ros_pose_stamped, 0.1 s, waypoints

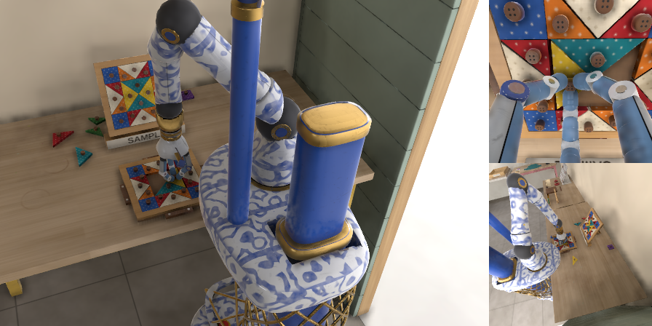R 272 213 33, -2 -1 -100, 51 86 -1, 8, tips 0 -12 146, 11 6 146, -10 6 146. Base. Camera -840 502 1107, 68 -31 -67, -39 -92 4
pose: {position: {x: 0.2722, y: 0.2126, z: 0.0334}, orientation: {x: -0.262, y: -0.965, z: 0.005, w: 0.009}}
gripper: {position: 0.0081}
thumb: {thumb_x: 0.0000, thumb_y: -0.0124, thumb_z: 0.1459}
index: {index_x: 0.0105, index_y: 0.0058, index_z: 0.1458}
middle: {middle_x: -0.0101, middle_y: 0.0057, middle_z: 0.1457}
base: {forward: 0.0000, left: 0.0000, turn_left: 0.000}

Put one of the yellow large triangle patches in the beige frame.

pose: {position: {x: 0.2711, y: 0.2105, z: 0.0326}, orientation: {x: -0.262, y: -0.965, z: 0.005, w: 0.009}}
gripper: {position: 0.0000}
thumb: {thumb_x: 0.0000, thumb_y: -0.0022, thumb_z: 0.1405}
index: {index_x: -0.0007, index_y: -0.0019, index_z: 0.1388}
middle: {middle_x: 0.0014, middle_y: -0.0002, middle_z: 0.1391}
base: {forward: 0.0000, left: -0.0001, turn_left: 0.000}
